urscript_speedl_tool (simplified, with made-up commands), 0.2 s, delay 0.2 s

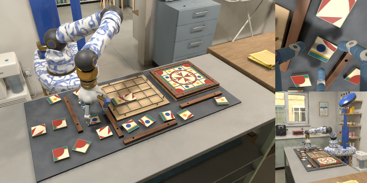R -172 630 669, 0 100 0, -92 0 -38, 69, tips 0 -42 147, 38 22 147, -37 21 147. Base. Camera 680, 1 61 79, 100 -1 0

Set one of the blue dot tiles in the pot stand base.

speedl(in_tool([0.000, -0.003, 0.034, 0.00, 0.00, 0.00]), a=5)
rq_move(155)
set_thumb([0.000, 0.038, 0.000])
set_index([-0.041, -0.020, 0.000])
set_middle([0.041, -0.021, 0.000])
set_base([0.000, 0.000, 0.00])
